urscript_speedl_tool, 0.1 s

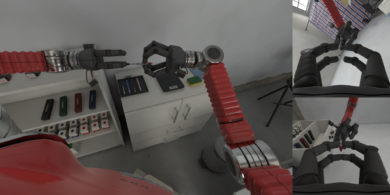R -16 265 384, -100 0 -4, 0 -100 1, 2, tips 18 -9 130, 18 9 131, -18 6 129, -18 -6 129. L -65 251 375, 100 -2 4, -2 54 84, 12, tips 18 14 131, 18 -14 131, -18 -14 130, -18 14 130. Camera 1490, 0 77 64, 100 0 0

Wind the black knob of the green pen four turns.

speedl(in_tool([0.000, 0.000, 0.000, 0.00, 0.00, 0.00]), a=5) # right
rq_move(255) # right
set_thumb([0.000, 0.000, 0.000]) # right
set_index([0.000, 0.000, 0.000]) # right
set_middle([0.000, 0.000, 0.000]) # right
set_ring([0.000, 0.000, 0.000]) # right
speedl(in_tool([0.010, 0.035, 0.001, 0.00, -0.01, -1.93]), a=5) # left
rq_move(230) # left
set_thumb([0.000, 0.000, 0.000]) # left
set_index([0.000, 0.000, 0.000]) # left
set_middle([0.000, 0.000, 0.000]) # left
set_ring([0.000, 0.000, 0.000]) # left
